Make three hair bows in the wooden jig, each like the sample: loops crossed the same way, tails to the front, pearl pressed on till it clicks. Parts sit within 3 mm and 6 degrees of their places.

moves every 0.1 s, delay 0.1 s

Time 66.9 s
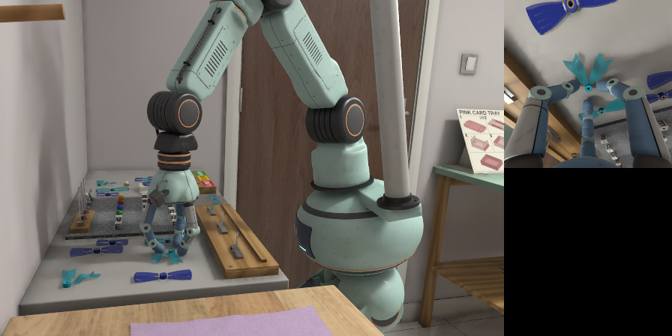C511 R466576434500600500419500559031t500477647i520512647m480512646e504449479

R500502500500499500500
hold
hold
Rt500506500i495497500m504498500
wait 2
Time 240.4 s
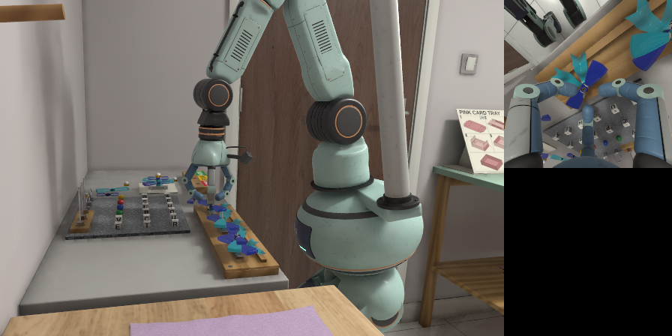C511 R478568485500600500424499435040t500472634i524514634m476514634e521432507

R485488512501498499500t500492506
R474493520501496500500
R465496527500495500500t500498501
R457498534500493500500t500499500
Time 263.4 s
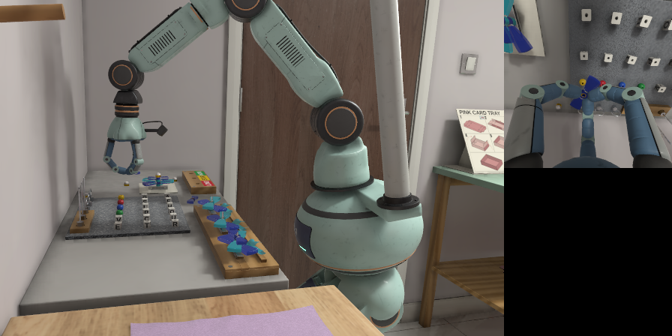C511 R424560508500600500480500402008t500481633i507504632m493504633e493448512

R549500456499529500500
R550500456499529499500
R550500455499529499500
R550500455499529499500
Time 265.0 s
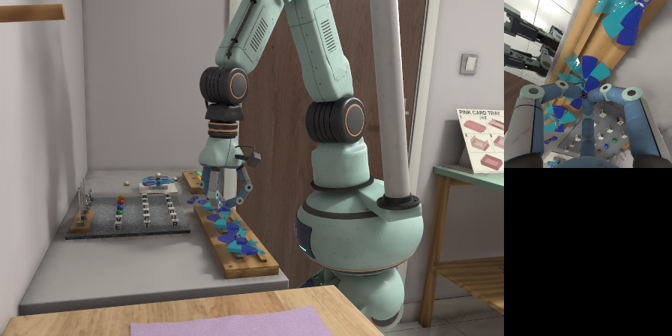C511 R486564456500600500405500469008t500481633i507504632m493504633e522433499

R500500500
hold
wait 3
R500502499
R501504499501501500500
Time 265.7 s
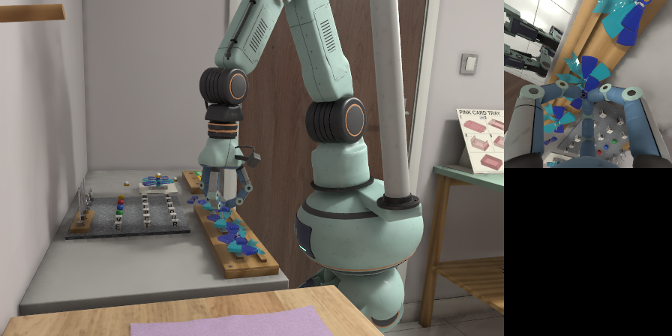C511 R486564456500600499405500469008t500481633i507504632m493504633e521433498

R501506500501502500500
R500506500500502500500
R499506500
R500506500
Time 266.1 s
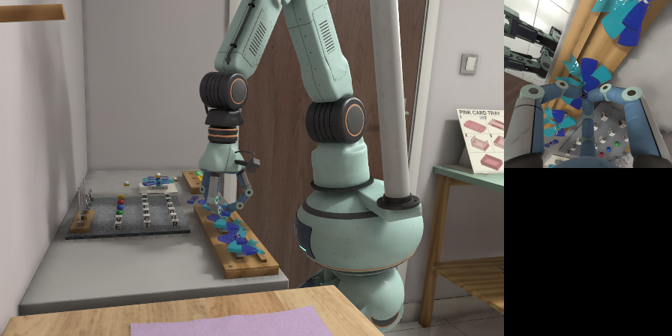C511 R487566456500600500404500471008t500481633i507504632m493504633e520434497

R500506500
R500504500
R500502500
hold
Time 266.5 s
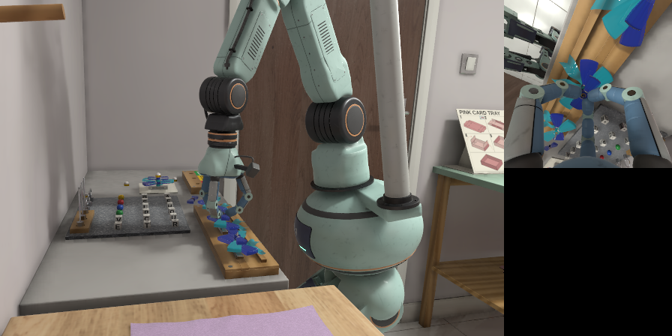C511 R487569456500600500404500471008t500481633i507504632m493504633e519435496

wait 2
Rt500501499i499499499m501499499
Rt500501500i499500500m501500500
Rt500499500i501501500m499501500
Rt500497500i503502500m497502500
Rt500495500i505502500m495502500
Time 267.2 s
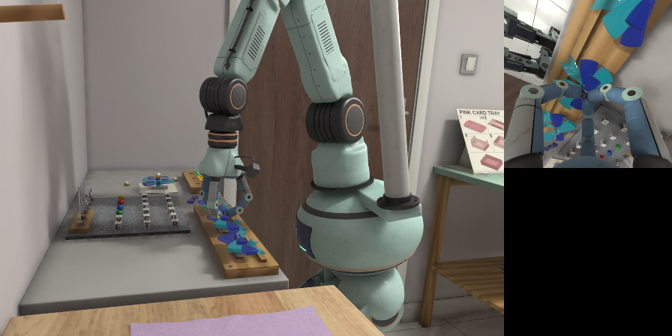C511 R487569456500600500404500471008t500480633i507505633m493504633e519435496

Rt500491500i513507500m487507500
Rt500496500i511506500m489506500
Rt500501500i508504500
hold
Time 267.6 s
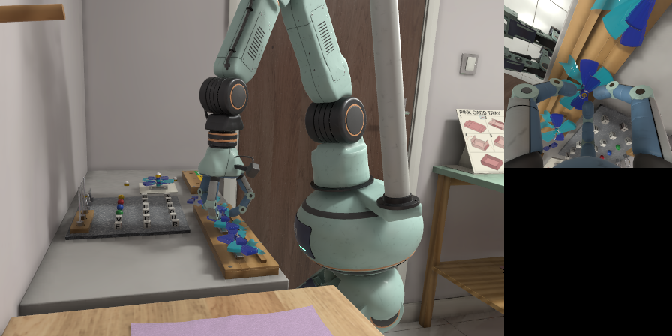C511 R487569456500600500404500471028t500473633i517510632m483510633e519435496

hold
Rt500502500
hold
hold
R500495500
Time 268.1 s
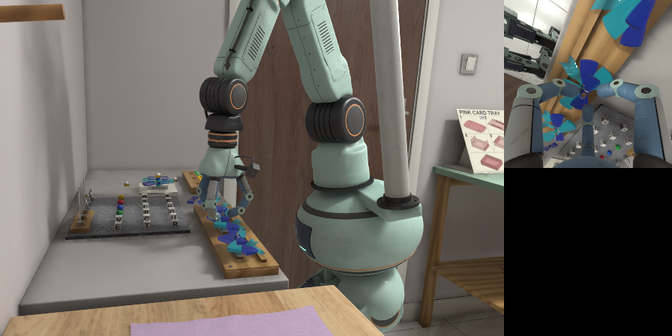C511 R487569456500600500404500471030t500477633i520511633m480511633e519435496

R500490501t500494500i505503500m495503500
R499487504t500489503i515509510m485509510
R498487509500499500500t500485509i515509511
R495490521500496500500t500487509m489506508
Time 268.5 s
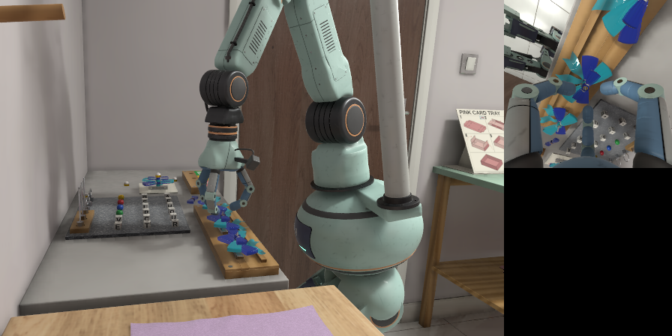C511 R486564457500600500404500471048t500470635i528516638m472516638e521434498

R492494534500493500500
R489497546501490500500
R488499554501487500500t500499501
R487500559501483500500
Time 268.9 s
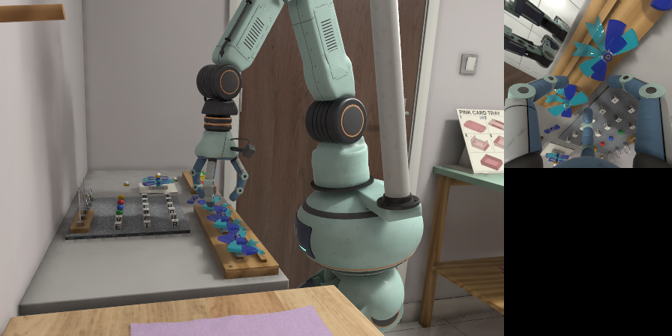C511 R482562473500600500408500460065t500460643i535521644m465520643e525431505

R487500560501481500500
R486500560501481501500
R487500557501482501500
R489500552502485500500
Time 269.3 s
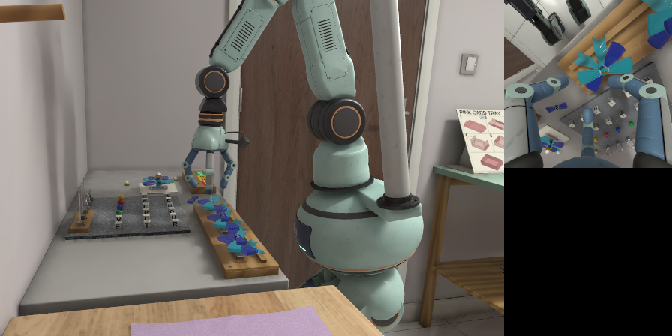C511 R476562498500600499423499437066t500459643i535521644m465520643e527430511

R490501547502487500500
R491503539501489500500
R492506532501491500500
R494511525501494500500
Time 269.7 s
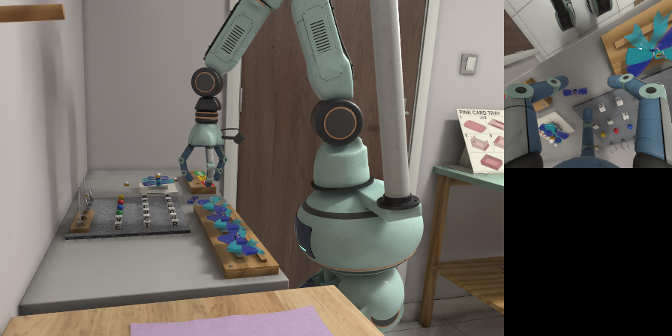C511 R471562516500600499436499423066t500459643i535521644m465520643e525431514

R496516519501495500500
R497518512501496501500
R498518507501497501500
R500514503
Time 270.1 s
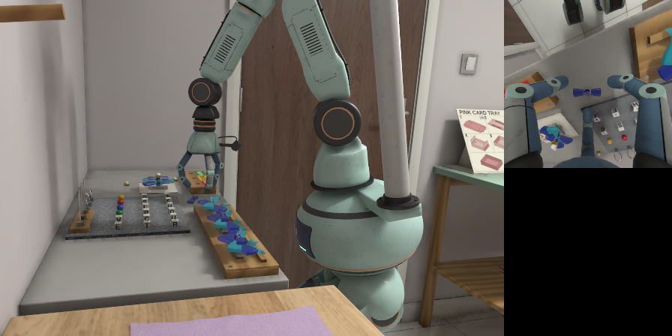C511 R469569524500600499441500419066t500459643i535521644m465520643e517433516

R500509501
hold
hold
hold
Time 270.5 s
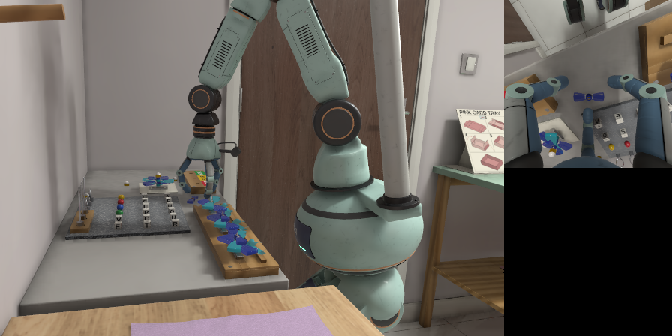C511 R469573524500600500442500419066t500459643i535521644m465520643e513435516

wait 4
R498505500
R496510499
R498511499
R503509499
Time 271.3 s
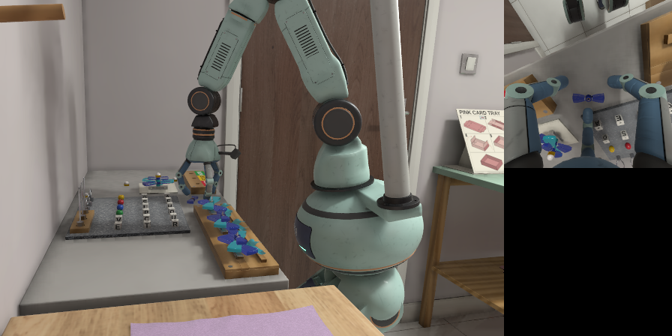C511 R468575524500600500442500419066t500459643i535521644m465520643e511436517

R510505499
R514502499
R513500499
R509500499
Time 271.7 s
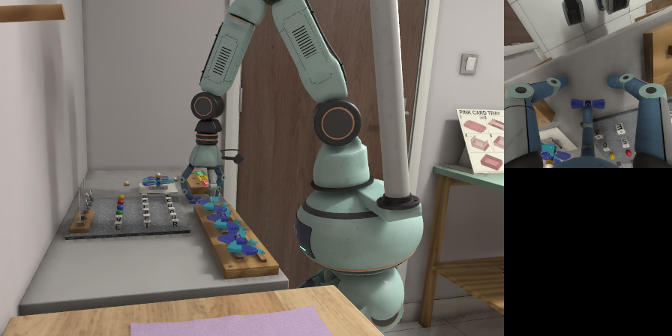C511 R472577523500600500442500419066t500459643i535521644m465520643e510437517

R504500499
hold
hold
hold
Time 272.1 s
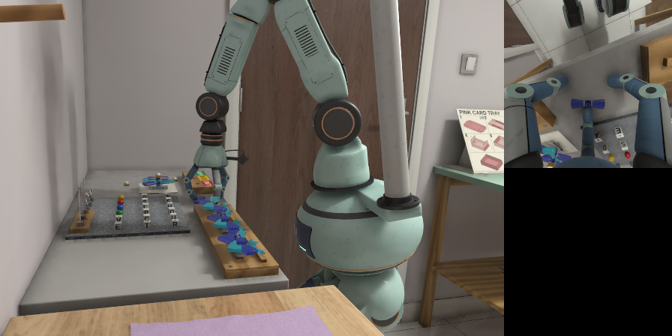C511 R474577523500600500442500419066t500459643i535521644m465520643e512436516

R501500500
hold
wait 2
R499497500
R499494500500501500500t500503497i495497493m505497493
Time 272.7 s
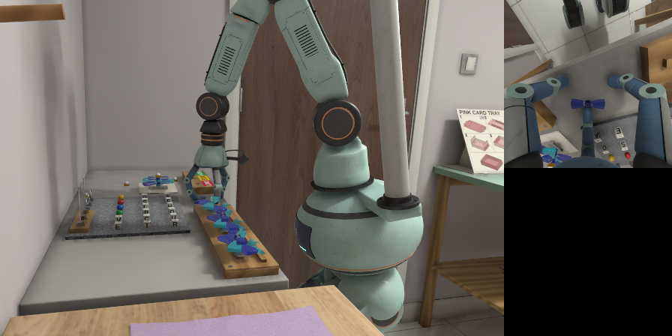C511 R474577523500600500442500419066t500459643i535521644m465520643e512436516

R498493500500507500500t500509493i490494489m510494490
R496493501500514500500t500511490i491494490m510494491
R494495501500520500500t500510492i491495495m509495495
R493496501500524500500i498499498m502499498
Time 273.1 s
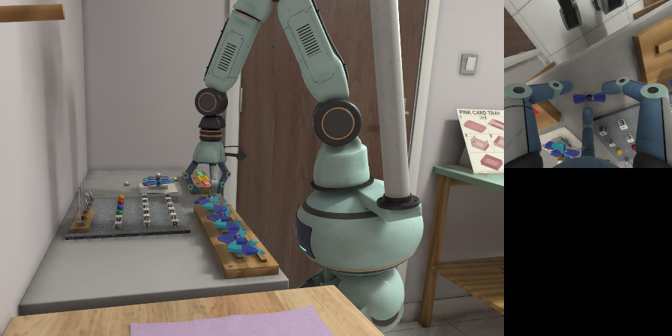C511 R473574523500600500431500428044t500469635i526515633m474514634e514435516

R492498501500526500500i496498500m504498500
R492499501499528500500t500502500
R492500501499528500500t500495502i496497498m504498498
R492501501500528500500t500507496i486492492m514492492
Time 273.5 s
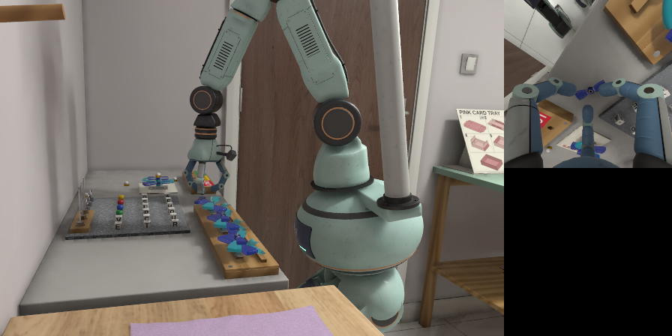C511 R470573524500600500408500460036t500473633i522513633m478512633e513435516

R492502501500527500500t500505497i495497497m505497497
R492503501500525500500t500511494i491495495m509495495
R494504501500521500500t500499502i507504504m493504504
R496506500500515500500
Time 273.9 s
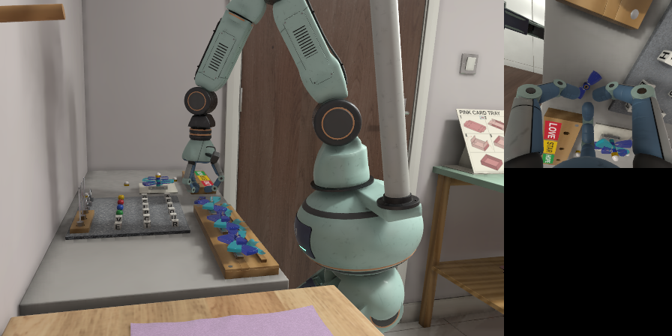C511 R466574524500600500400500498017t500480629i513507628m487507628e511437517

R497506500500508500500
R499505500
R500503500
hold
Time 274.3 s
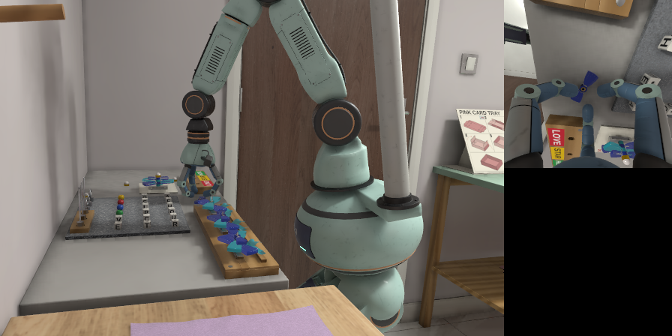C511 R465577524500600500400500509031t500476633i520512632m480511632e508438517

hold
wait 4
R500505501500502500500
R501510502500503500500
R501510502
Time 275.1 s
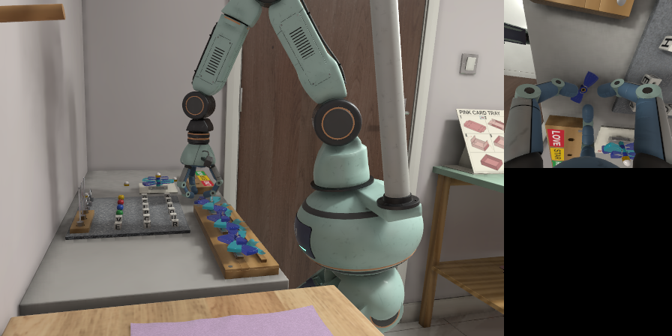C511 R465577524500600500400500510032t500476633i521512632m480512632e507439517

R500507501
R500504500
hold
Rt500505501i496498501m504498501
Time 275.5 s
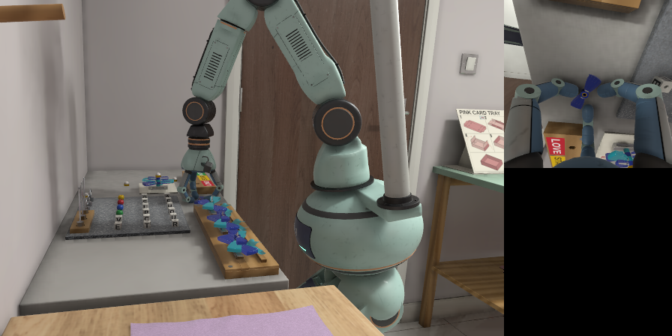C511 R466581525500600500401500511032t500476632i521512632m480512632e504440517

hold
Rt500505500
Rt500504500i496498500m504498500
Rt500503500i496497500m505497500
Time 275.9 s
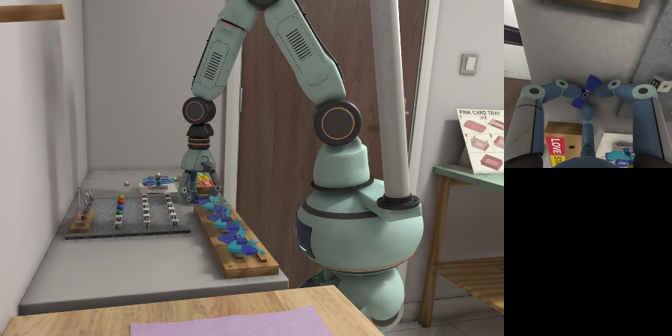C511 R466580525500600500401500511023t500481633i517510633m483510633e504440517

Rt500503500i496498500
Rt500498500i496497500m504497500
Ri495497500m505497500
hold
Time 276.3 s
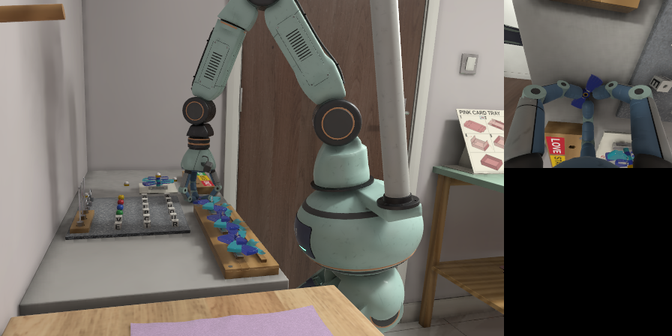C511 R466580525500600500401500511017t500482633i513508633m487508633e504440517

Ri496497500m505497500
Ri496497500m504497500
Ri496497500m504497500
Ri496498500m504497500
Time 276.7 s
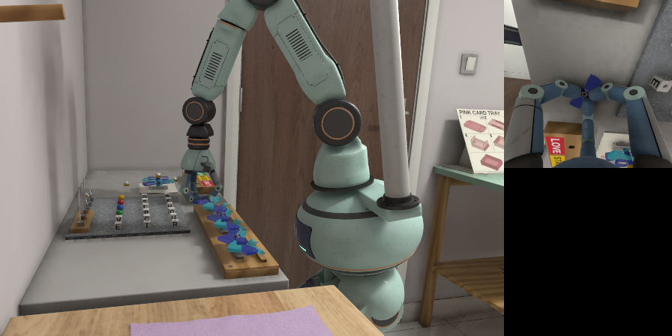C511 R465580525500600500401500511010t500480632i508505633m492505633e504440517

Rt500501500m502499500
Rt500502500i499499499m501500499
hold
Rt500502499
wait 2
R500500500
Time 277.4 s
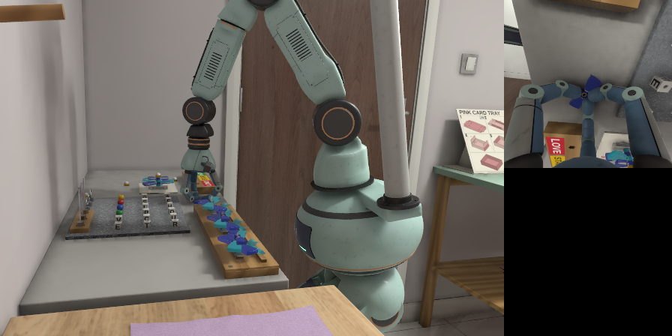C511 R466580525500600500401500511008t500481632i507505632m493504632e504440517

R500499500
R500496500i499499499
R500491499
R500483499500498500500
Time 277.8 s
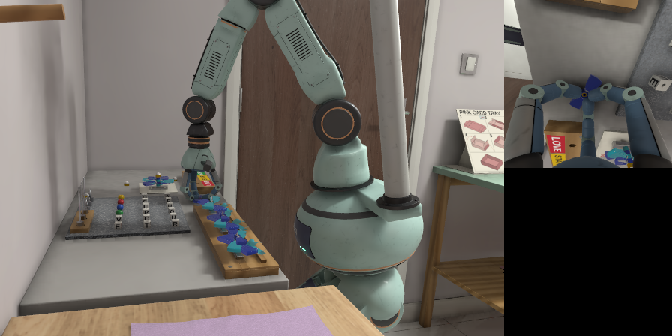C511 R466579525500600500401500511008t500481632i507505633m493504632e505440517

R501476498500496500500
R502472495500494500500
R503472491500493500500
R503475488500493500500
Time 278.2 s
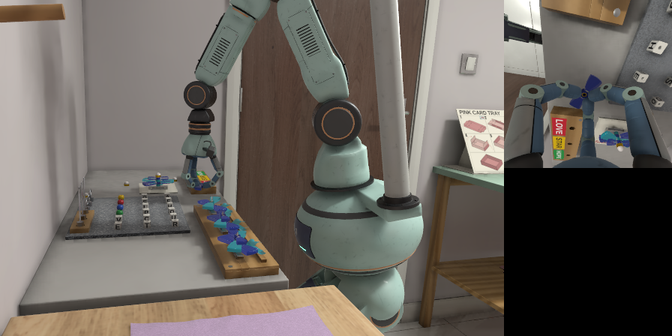C511 R466569523500600500400500504008t500481632i507505633m493504632e514435516

R504480485500492500500
R505486482500492499500
R506491478500492499500
R508496472499490500500
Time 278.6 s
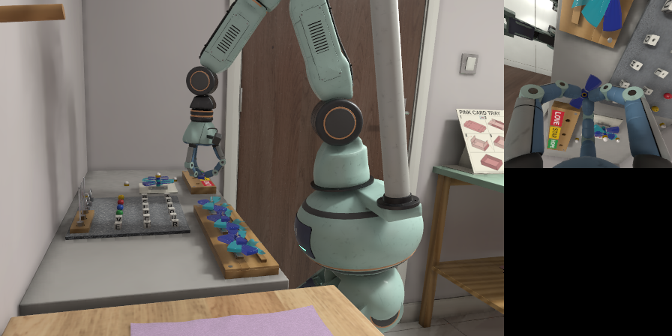C511 R468561516500600501400500493008t500481632i507505633m493504632e523431514

R510499465499488500500
R511500460500487500500
R511500457500486500500
R511501460499488500500
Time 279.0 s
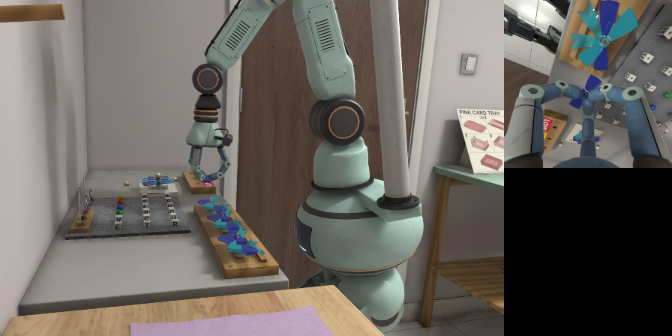C511 R473560501500600501403500475008t500481632i507505633m493504632e527430512

R510503466499491500500
R508505474499494499500
R505507480499496499500
R502507489
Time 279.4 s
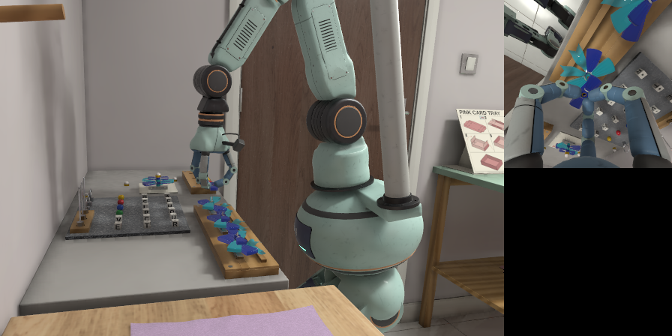C511 R477562488500600501407500463008t500481632i508505633m493504632e526430510

R501506496
R501504500
hold
hold
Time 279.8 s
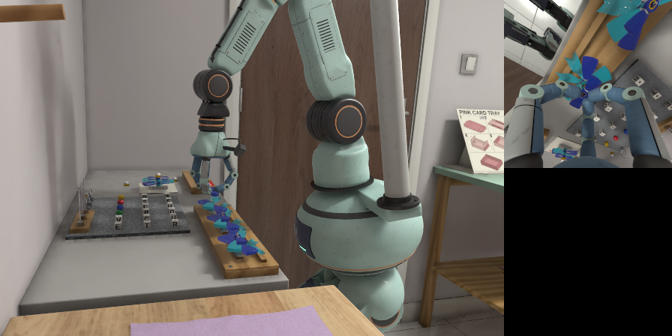C511 R478564486500600500407500462008t500481632i508505633m493504632e524431508

hold
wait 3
R499502500500501500500
R499504501500502500500
R499506501500503500500
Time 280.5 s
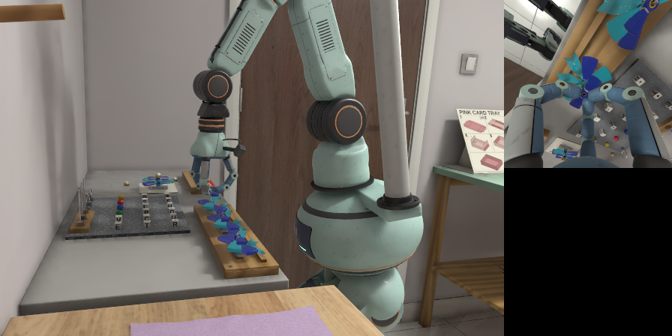C511 R478565486500600500407500463008t500481632i508505633m493504632e524431508

R500506501500504500500
R500506501
R500506500
R500506500
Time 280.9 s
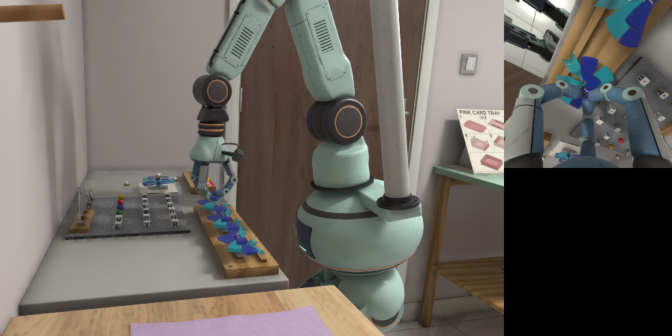C511 R478567486500600500406500467008t500481632i508505633m493504632e522432507

R500504500
R500502500
hold
hold
hold
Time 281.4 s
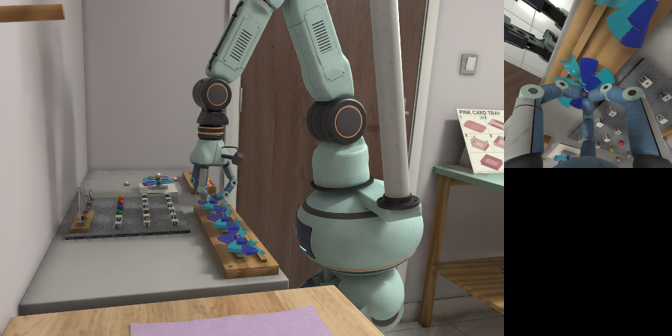C511 R477569486500600500406500467008t500481632i508505633m493504632e520433507

Rt500501500i499500500
Rt500499500i501501500m499501500
Rt500497500i503502500m497502500
Rt500494500i505502500m495503500
Rt500492500i512506500m488507500
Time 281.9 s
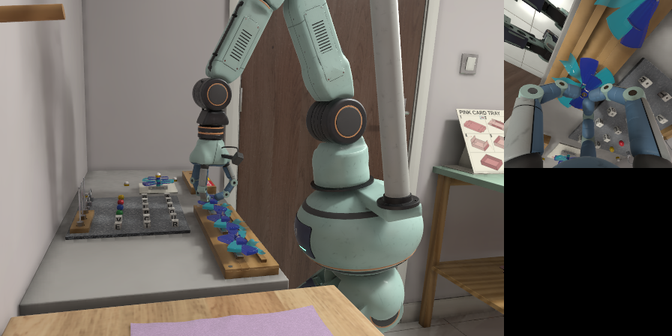C511 R477569486500600500406500467011t500479633i508506633m492505632e520433507

Rt500497500m489506500
Rt500502500m492504500
hold
hold
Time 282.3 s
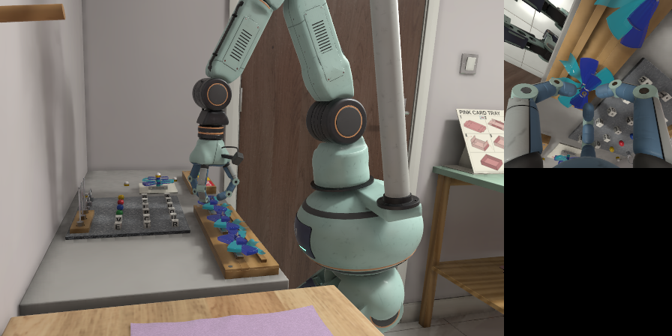C511 R477569486500600500406500467030t500474633i519511633m482511632e520433507

hold
hold
R500495500
R500490501t500501500i499500500
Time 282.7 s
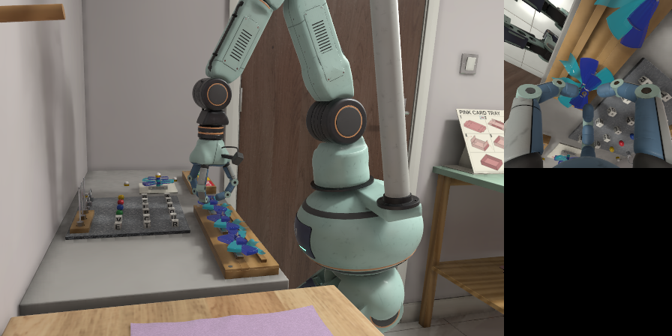C511 R478568486500600500406500467030t500477633i520512633m480512632e520433507

R497487503t500504499i495497498m504497498
R492486508500499500500t500501500i499500500m500499500
R483489518500496500500t500504498i494497497m506497497
R475494527500494500500t500500501i501500501m500500501
